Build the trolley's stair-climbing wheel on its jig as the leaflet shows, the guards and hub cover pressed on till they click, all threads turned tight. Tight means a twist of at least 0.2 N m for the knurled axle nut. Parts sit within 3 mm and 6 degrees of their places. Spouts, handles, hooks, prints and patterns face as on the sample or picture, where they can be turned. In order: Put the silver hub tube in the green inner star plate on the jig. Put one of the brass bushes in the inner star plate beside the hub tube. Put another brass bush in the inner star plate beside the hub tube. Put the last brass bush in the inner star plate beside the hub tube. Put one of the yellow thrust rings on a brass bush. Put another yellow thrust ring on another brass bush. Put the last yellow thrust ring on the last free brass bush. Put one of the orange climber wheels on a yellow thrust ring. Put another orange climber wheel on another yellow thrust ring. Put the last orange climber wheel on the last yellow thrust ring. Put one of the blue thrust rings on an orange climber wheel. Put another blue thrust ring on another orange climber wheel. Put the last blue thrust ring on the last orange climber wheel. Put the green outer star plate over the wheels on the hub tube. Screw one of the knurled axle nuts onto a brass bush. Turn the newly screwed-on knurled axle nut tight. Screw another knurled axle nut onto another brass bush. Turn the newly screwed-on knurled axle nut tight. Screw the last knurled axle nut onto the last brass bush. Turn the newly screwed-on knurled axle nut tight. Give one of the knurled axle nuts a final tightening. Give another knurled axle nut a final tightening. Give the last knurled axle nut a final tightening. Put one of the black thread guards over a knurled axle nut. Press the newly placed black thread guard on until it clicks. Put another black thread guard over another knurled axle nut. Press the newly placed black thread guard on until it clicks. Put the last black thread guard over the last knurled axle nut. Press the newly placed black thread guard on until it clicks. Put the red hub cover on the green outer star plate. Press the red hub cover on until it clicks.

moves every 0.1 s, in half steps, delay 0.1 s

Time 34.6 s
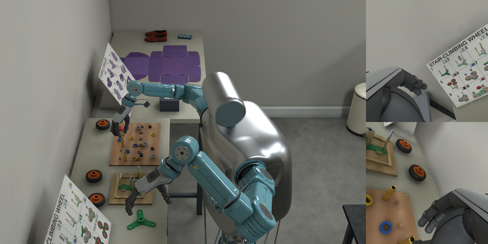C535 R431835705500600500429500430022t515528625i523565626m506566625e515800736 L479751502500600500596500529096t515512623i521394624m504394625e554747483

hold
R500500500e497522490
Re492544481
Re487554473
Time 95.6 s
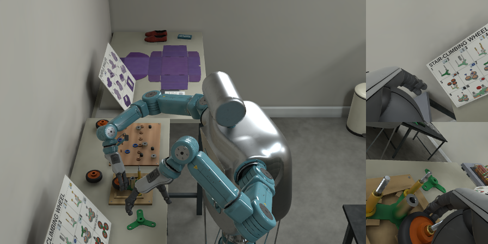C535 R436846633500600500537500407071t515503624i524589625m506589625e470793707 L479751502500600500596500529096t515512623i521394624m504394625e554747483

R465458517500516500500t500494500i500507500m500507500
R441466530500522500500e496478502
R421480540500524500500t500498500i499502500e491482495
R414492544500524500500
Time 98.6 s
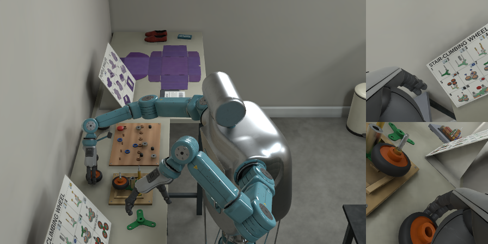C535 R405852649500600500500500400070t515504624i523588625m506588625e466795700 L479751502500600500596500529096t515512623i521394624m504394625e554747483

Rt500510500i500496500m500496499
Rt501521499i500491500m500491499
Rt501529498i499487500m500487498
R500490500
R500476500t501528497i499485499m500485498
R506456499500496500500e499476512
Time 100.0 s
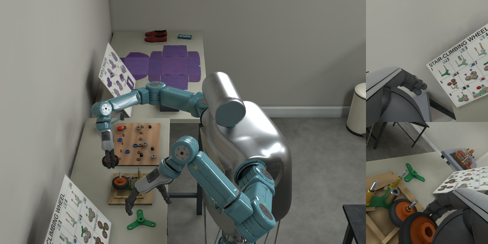C535 R429827647499600501519501402065t515506625i524586625m507587625e474785715 L479751502500600500596500529096t515512623i521394624m504394625e554747483

R604476490500482498500e531482535
R594486491500482498500e524488524
R574500493500482498500
R548506495500486498500
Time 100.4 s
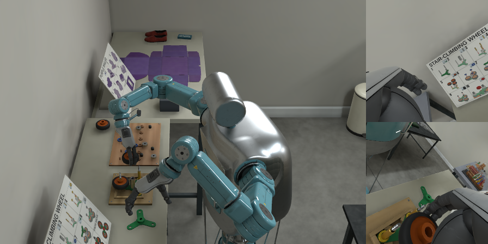C535 R452822644499600500534501406065t515506625i524586625m507587625e482782723 L479751502500600500596500529096t515512623i521394624m504394625e554747483

R522506496
Rt503528497
R500500500
hold
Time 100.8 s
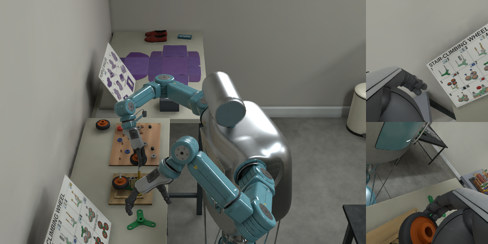C535 R456823644500600500538500407065t516506625i524586625m507587625e482782724 L479751502500600500596500529096t515512623i521394624m504394625e554747483

R500506500
R498516500
R498524500
R500526500
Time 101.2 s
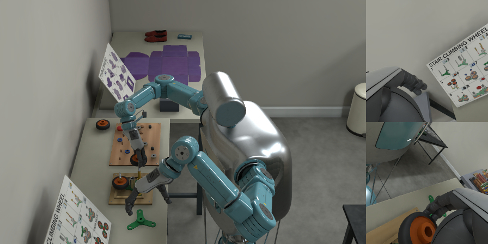C535 R456825644500600500538500407065t517506625i524586625m507586625e482782724 L479751502500600500596500529096t515512623i521394624m504394625e554747483

R500528500
R500530500
R500532500t500528497
R500530500
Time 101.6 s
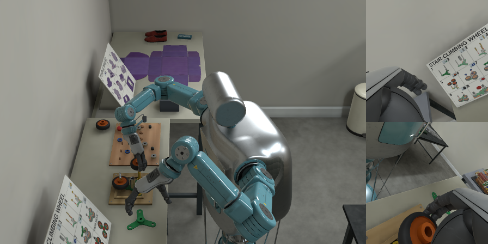C535 R456832644500600500538500407065t517506625i524586625m507586625e483785724 L479751502500600500596500529096t515512623i521394624m504394625e554747483

R500530500
R500528500
R500532500
R500540500
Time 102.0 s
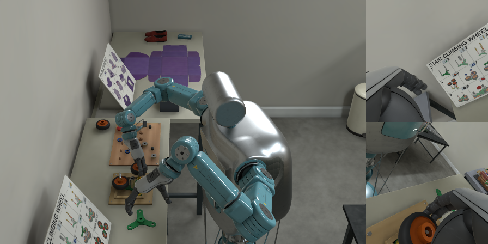C535 R456838644500600500538500407065t516506625i524586625m507586625e483787724 L479751502500600500596500529096t515512623i521394624m504394625e554747483

R500542500
R500536500
R500524500
hold
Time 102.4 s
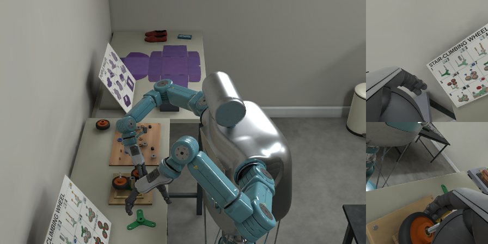C535 R456846644500600500538500407065t516506625i524586625m507586625e483789723 L479751502500600500596500529096t515512623i521394624m504394625e554747483

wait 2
Rt500514499i499493500m500493499
Rt500499500i500499500m500499500
Ri500501500m500501500
R500496500500502500500t500499500i500502500m500502500
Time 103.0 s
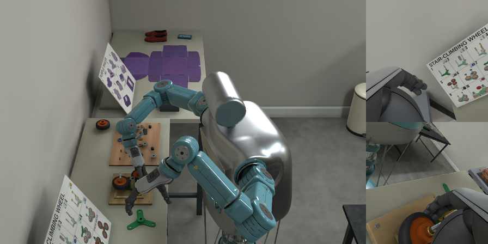C535 R456847644500600500538500407068t516504624i524586625m507587625e483790723 L479751502500600500596500529096t515512623i521394624m504394625e554747483

R500474502500508500500t500499500i500503500m500503500
R498450504500516500500t500498500i500503500m500503500
R491428515500528500500t500494500i500508500m500508500
R485418530500536500500t500495500
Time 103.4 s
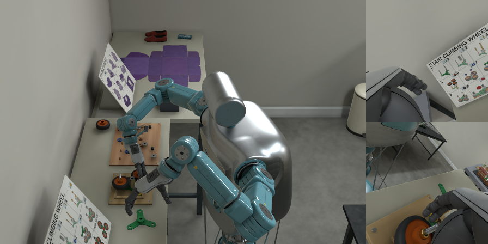C535 R456840645500600500530500405073t516502624i524590625m507590625e486786726 L479751502500600500596500529096t515512623i521394624m504394625e554747483

R474422549500538500500m500505500
R466434565500540500500
R457452580500540500500i499500500
R452466589500540500500
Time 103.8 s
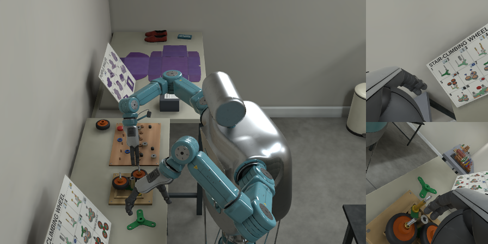C535 R450824656500600500501500400084t516497624i524596625m507596625e496778733 L479751502500600500596500529096t515512623i521394624m504394625e554747483

R451480593500538500500
R451490593500538500500
R451500593500540500500
R451506593500540500500
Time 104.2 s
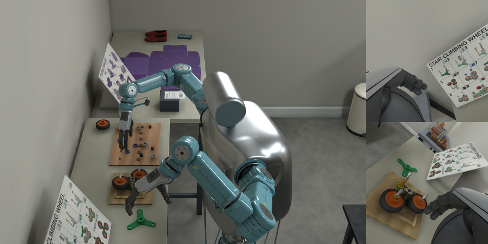C535 R439820676500600500472500404084t516497624i524596625m507596625e504774737 L479751502500600500596500529096t515512623i521394624m504394625e554747483

R449510595502540500500
R451512593502538500500
R451518593500538500500
R451520593500540502500
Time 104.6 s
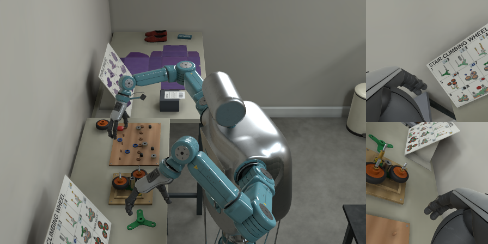C535 R429823696501600499446500416084t516497624i524596625m507596625e507773738 L479751502500600500596500529096t515512623i521394624m504394625e554747483

R450522591502540502500
R452526591502540500500
R452528589502540500500
R452530589502538502500
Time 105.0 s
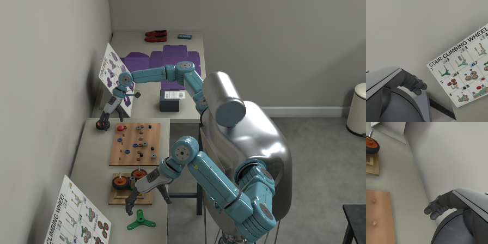C535 R419828716501600499424500436084t516497624i524596625m507596625e505774738 L479751502500600500596500529096t515512623i521394624m504394625e554747483

R452532589502538502500
R452534589500540500500
R454536583500540500500
R459538576502540502500e460516482
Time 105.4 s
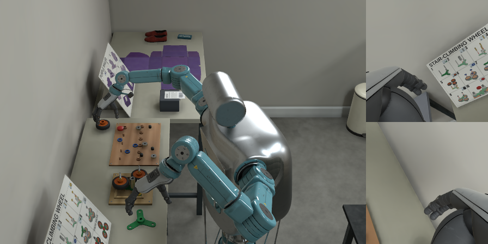C535 R409835735501600499408500460084t516497624i524596625m507596625e498779734 L479751502500600500596500529096t515512623i521394624m504394625e554747483

R466536562502540502500e468512483
R474526545502536502500
R486518521502522500500
hold
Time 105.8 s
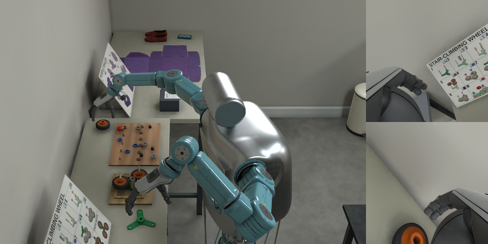C535 R402841747500600500401500486084t516497624i524596625m507596625e493781731 L479751502500600500596500529096t515512623i521394624m504394625e553747483

hold
hold
R500500500500500500500
hold
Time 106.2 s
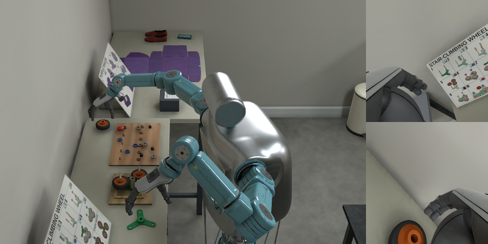C535 R402842747500600500401500488084t516497624i524596625m507596625e492781731 L479751502500600500596500529096t515512623i521394624m504394625e553747483

R500510500
R498530500
R498542500
R498540500
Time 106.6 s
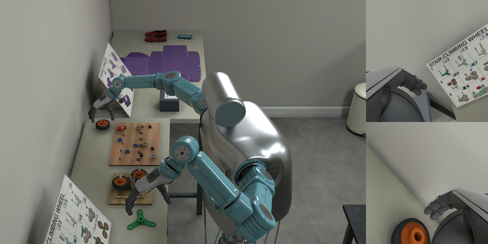C535 R402847747500600500401500488084t516497624i524596625m507596625e491783730 L479751502500600500596500529096t515512623i521394624m504394625e553747483

R498530498
R500522500
R500514500
hold
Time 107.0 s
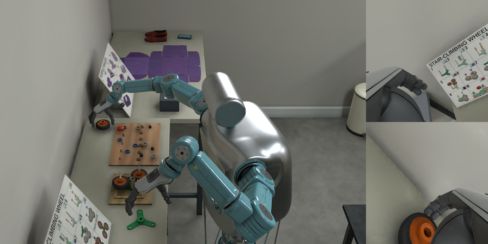C535 R402852747500600500401500488084t516497624i524596625m507596625e490786729 L479751502500600500596500529096t515512623i521394624m504394625e553747483

hold
R500500500
hold
Rt500505500i500495500m500495500
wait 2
Rt499504500i500496500m500495500
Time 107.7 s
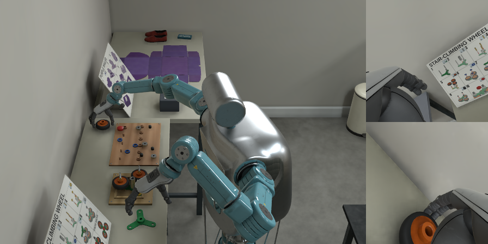C535 R402852747500600500401500488075t516502625i523592625m507592625e490786729 L479751502500600500596500529096t515512623i521394624m504394625e553747483

Rt499505500i500495500m500495500
Rm500495500
Rt500499500i500495500m500499500
Rt500505500i500498500m500498499
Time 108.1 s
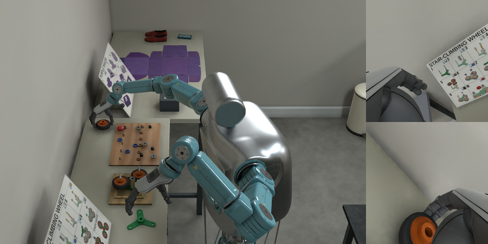C535 R402852747500600500401500488069t515504624i524588625m507588625e490786729 L479751502500600500596500529096t515512623i521394624m504394625e553747483

Rt501516500i500494500m499493499
Rt502528498i499490500m499488498
R500492500t502528497i499488499m499487498
R500478498t501528497i499486499m500486498
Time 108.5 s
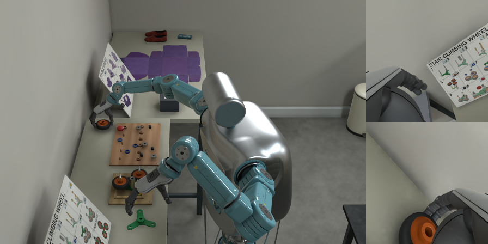C535 R402852747500600500401500488066t515507625i524587625m506587625e490785729 L479751502500600500596500529096t515512623i521394624m504394625e553747483

R503468492500490500500m500485498
R508468481500474500500
R513472469500464500500
R520476456500462500500
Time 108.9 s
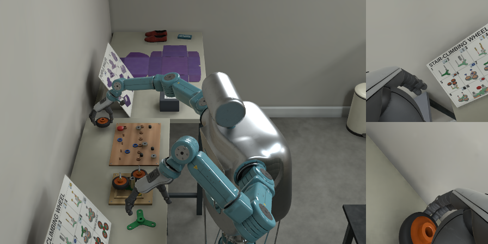C535 R403846745500600500403500476065t515507625i524587625m506587625e492783731 L479751502500600500596500529096t515512623i521394624m504394625e553747483

R523478448500462500500
R525478445498462500500
R525480441498462500500
R527482441500462500500
